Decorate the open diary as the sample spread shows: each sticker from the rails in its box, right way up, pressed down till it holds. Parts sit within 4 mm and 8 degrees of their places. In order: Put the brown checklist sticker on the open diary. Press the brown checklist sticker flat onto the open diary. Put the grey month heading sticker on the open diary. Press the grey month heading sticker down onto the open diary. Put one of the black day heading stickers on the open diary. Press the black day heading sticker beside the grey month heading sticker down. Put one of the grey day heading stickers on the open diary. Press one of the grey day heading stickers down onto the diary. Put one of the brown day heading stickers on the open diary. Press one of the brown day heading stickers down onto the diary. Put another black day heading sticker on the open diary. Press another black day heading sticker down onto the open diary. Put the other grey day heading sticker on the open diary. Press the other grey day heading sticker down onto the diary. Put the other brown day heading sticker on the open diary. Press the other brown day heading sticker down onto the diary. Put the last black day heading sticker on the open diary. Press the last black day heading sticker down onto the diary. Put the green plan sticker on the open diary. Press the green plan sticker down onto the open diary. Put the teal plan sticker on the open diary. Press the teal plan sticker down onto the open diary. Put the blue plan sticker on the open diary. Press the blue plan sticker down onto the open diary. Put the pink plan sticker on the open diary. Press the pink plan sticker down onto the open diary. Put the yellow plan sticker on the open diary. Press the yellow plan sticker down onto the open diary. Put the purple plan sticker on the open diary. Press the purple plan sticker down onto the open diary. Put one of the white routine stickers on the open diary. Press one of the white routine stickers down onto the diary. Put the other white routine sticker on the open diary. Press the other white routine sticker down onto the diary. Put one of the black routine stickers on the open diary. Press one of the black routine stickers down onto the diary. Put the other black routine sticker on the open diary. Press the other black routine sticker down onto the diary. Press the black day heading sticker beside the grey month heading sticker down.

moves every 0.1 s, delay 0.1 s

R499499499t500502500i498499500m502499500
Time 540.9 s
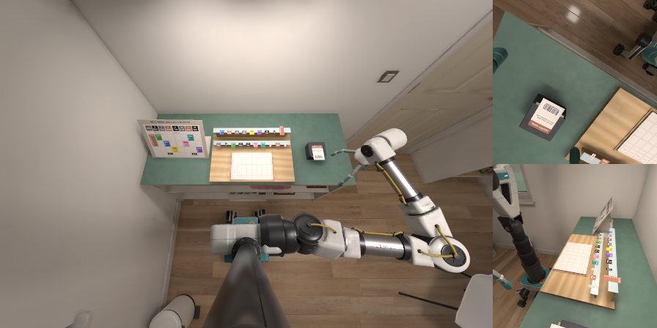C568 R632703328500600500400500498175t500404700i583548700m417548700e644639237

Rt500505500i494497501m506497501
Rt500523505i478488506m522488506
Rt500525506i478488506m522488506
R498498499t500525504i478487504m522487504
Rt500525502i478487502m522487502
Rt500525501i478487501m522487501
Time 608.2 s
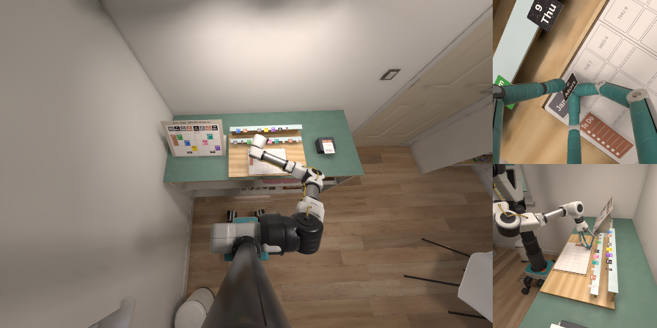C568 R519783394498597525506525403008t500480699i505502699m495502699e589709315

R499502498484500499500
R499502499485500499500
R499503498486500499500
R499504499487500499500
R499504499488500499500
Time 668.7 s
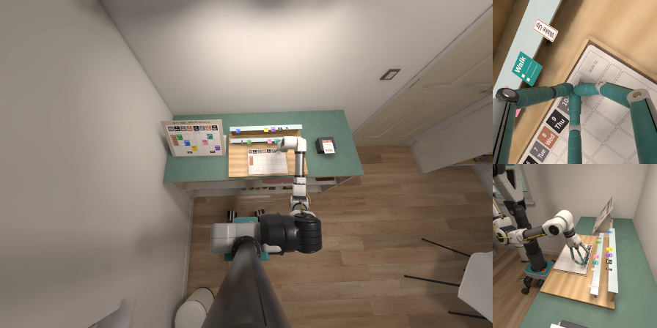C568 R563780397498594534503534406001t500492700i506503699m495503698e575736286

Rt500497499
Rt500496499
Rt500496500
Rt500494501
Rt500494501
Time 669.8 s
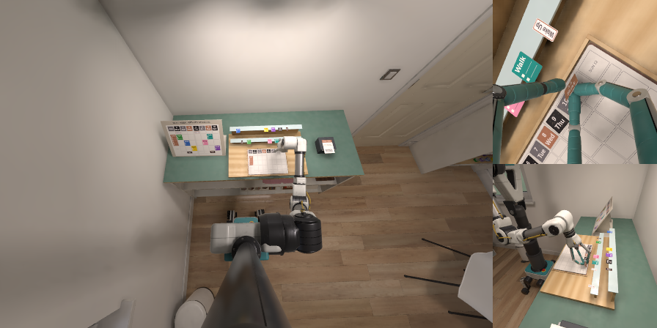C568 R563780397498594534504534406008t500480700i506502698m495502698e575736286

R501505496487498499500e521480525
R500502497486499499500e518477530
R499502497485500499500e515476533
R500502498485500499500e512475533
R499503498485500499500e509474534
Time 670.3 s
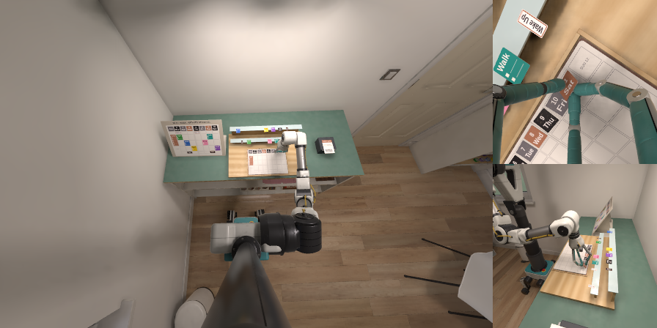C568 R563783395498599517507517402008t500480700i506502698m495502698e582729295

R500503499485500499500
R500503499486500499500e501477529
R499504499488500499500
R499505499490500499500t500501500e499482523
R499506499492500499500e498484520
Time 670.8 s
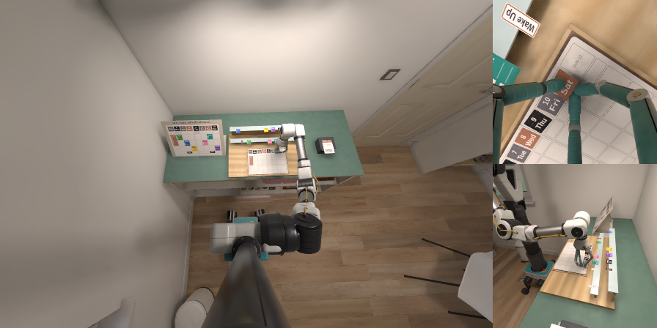C568 R563785393500600497507497400009t500479700i506502698m495502698e583720308

R499506499493500499500e499485517
Re500489511
R500507496
R500507495498500500500
hold
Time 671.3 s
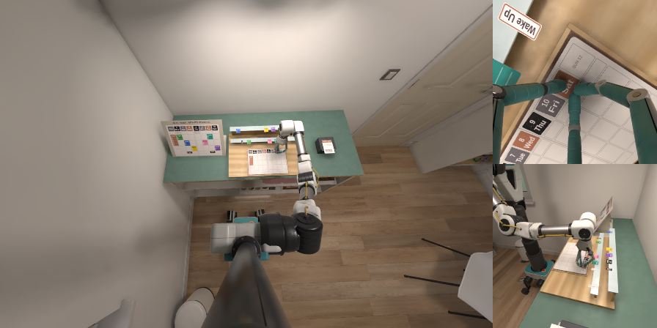C568 R564785394500599489507489401007t500482699i506502698m495502698e584714314

hold
hold
R500498495e507495502
R500489495499500500500e514491502
R501482495505500500500e526493492
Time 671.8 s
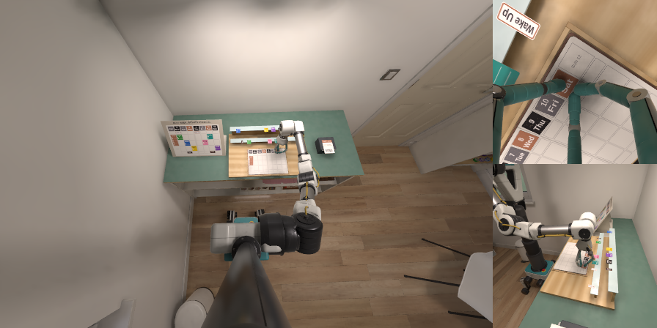C568 R564785393500599489507489401008t500480699i506502698m495502698e584714314

R502475496513500501500e534498480
R501474494519500501500e539504468
R502475493522500502500t500501499e538508461
R501476494523501502500
R502476497524501502500
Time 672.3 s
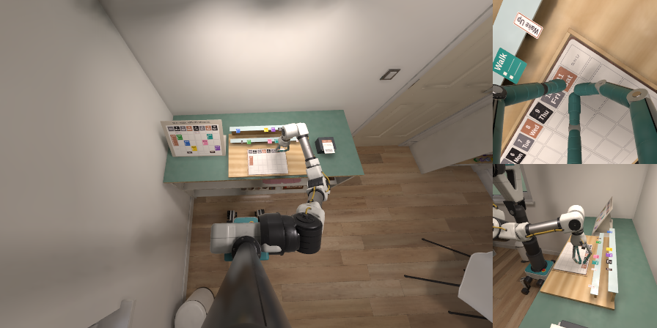C568 R565776393500600509507509401007t500481699i506502698m495502698e597714305

R502478500524501502500
R502481505524500502500
R501486510524500502500
R500491514524500501500
R500496517524501501500
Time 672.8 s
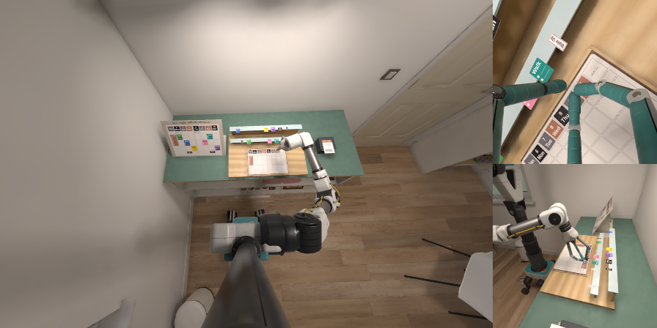C568 R565769397497591542506542409007t500482699i506502698m495502698e607717289

R500499518525501501500
R500501518525501501500
R500502518525501502500e497515468
R500502518525500502500
R500502519525500502500
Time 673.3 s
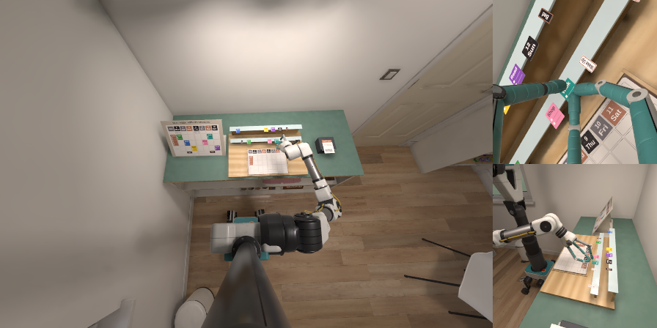C568 R566768407497572570503570428007t500481699i506502698m495502698e609721278

R499502519525500501500
R499503520525501501500e464532472
R498503520525501501500e450538473
R500505519525501501500e447536477
R501504518525502501500
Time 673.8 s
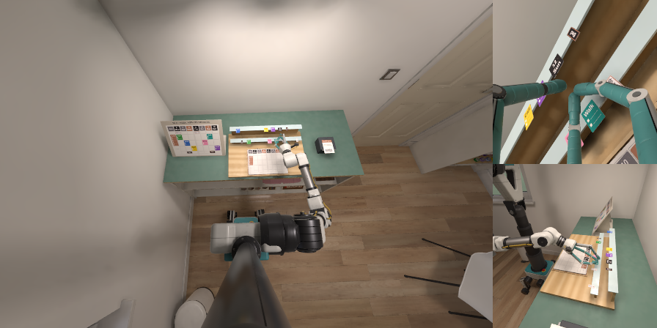C568 R565767417495544590501590456007t500481699i506502698m495502698e599731267

R501504517523502501500
R500502511516501500500
R499500506509501500500
R499499501
hold
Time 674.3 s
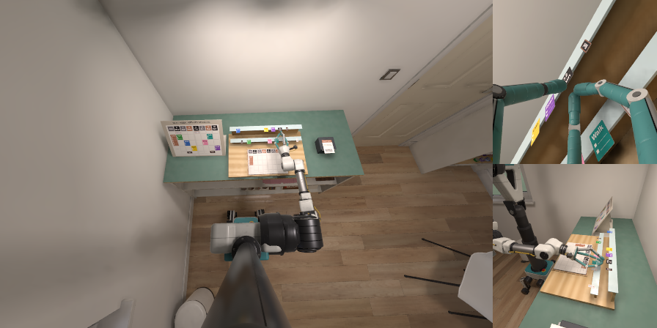C568 R566767423496522598500598478007t500481699i506502698m495502698e587738265

hold
hold
R500499504
R499499510
R499499513
R499498513e500497515
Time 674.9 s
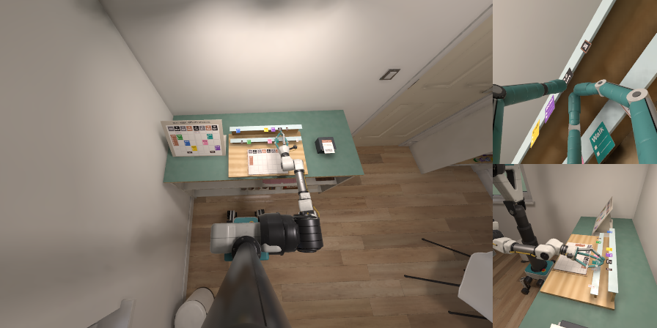C568 R566768425497521598500598479007t500481699i506502698m495502698e586738266

R499498509e499498511
R499496505e499499507
Re501499504
hold
hold
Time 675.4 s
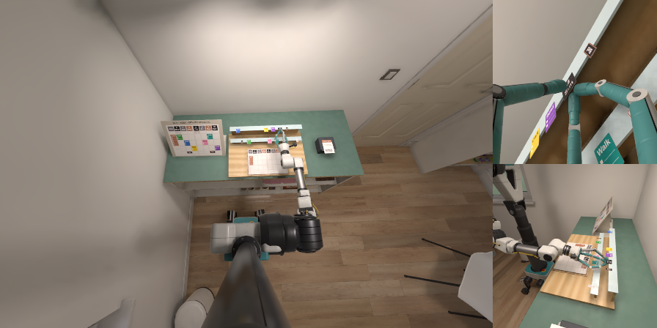C568 R566767428497521598500598479007t500481699i506502698m495502698e585738270

Rt500502501
hold
Rt500502501
Rt500503501
hold
Rt500504500
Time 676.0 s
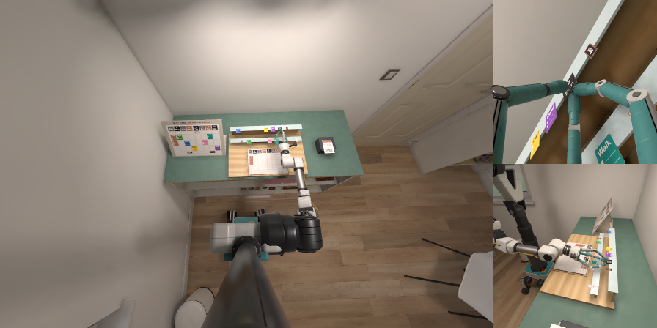C568 R566767429497521598500598479005t500484700i506502698m495502698e585738270

Rt500505499
Rt500505499
Rt500505499
Rt500505499
Rt500505499
Rt500506499
hold
Rt500506498
hold
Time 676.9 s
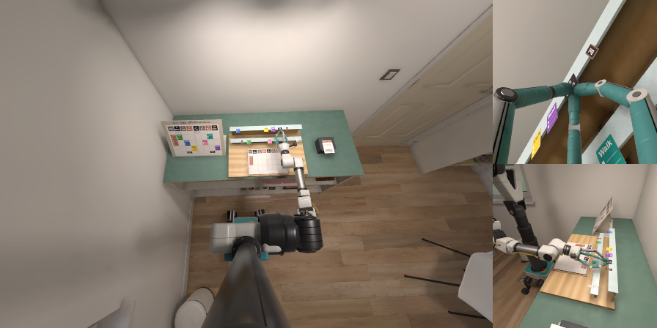C568 R567767429497521598500598479001t500491700i506502698m495502698e585738270

Rt500505498
R499500499
hold
Rt500504498
R499499499
R499497499
R499494499e500500500
R499491499t500505499e499500499
R499488496498500500500e496502497
R499486491495500500500t500503500e492504492
R498486485489500500500t500502500e487507489
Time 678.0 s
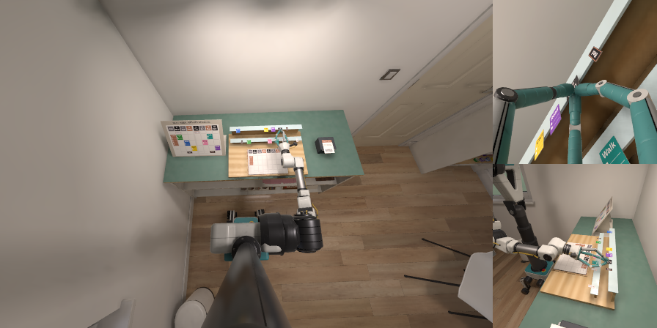C568 R567765429497522598500598478000t500493699i505503699m495503698e584738269

R499487480483499499500t500501500e486507490
R499490475479499499500t500499500e489505494
R501493473477500499500
R502496471476500499500t500499499e505498504
R504499469476500499500e515494508
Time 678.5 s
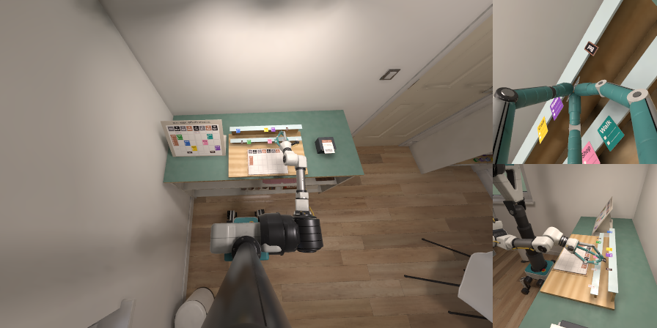C568 R567762421496543590501590457001t500491700i506503699m495503698e579741266

R505502469475500499500e520491512
R505504469475500499500t500501499e518490515
R505508470474500499500t500502500e514490520
R504513473474500499500t500503500e515488523
R504518478474500499500t500503501e520484529
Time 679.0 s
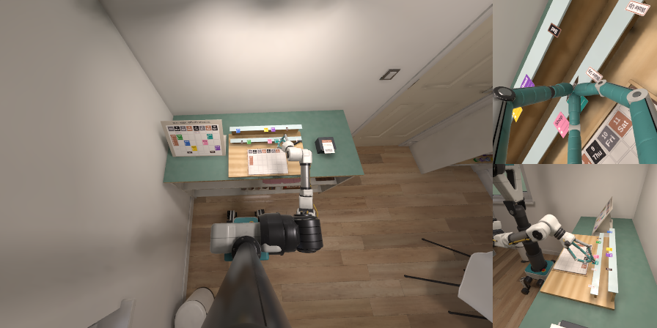C568 R569766407497570571502571430001t500491699i506502698m495503698e584738270

R504523484475500499500e524479534
R504525489476500499500e524476536
R504525492478500499500e521476536
R504520494482500499500t500501498e516479530
Rt500499499
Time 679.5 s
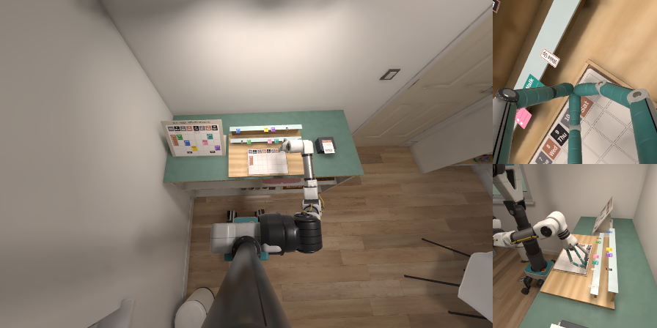C568 R570776399498590543502543410001t500492700i506503699m495503698e592731282

Rt500498499
R499500498
Rt500500499
Rt500501500
hold
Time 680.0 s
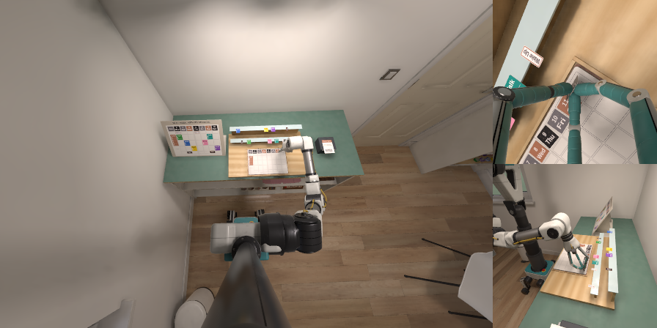C568 R571780397499594534503534406002t500490699i506502698m495502698e594728286

hold
Rt500502500
Rt500496500
Rt500497499
hold
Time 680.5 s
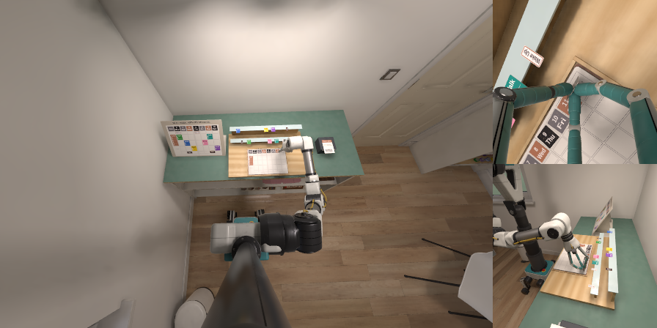C568 R571780397498594534503534406002t500490699i506502698m495502698e594728286

Rt500496500
Rt500494501
Rt500494501
hold
hold
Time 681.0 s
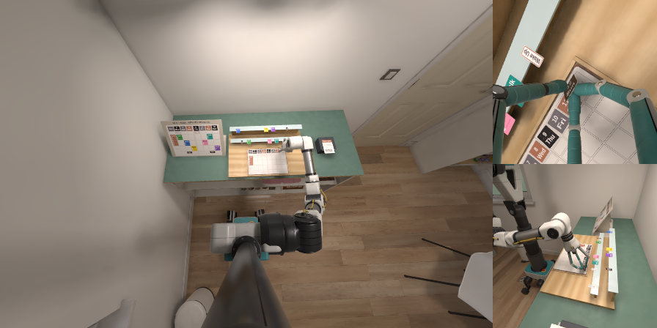C568 R571780397498594534503534406007t500482699i506502698m495502698e594728286

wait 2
R500502499497497500500e504494507
R501505498493496500500e507489513
R501506497490496500500e510483521
R501505496487498499500e510480526
R501503497486499499500e507477530
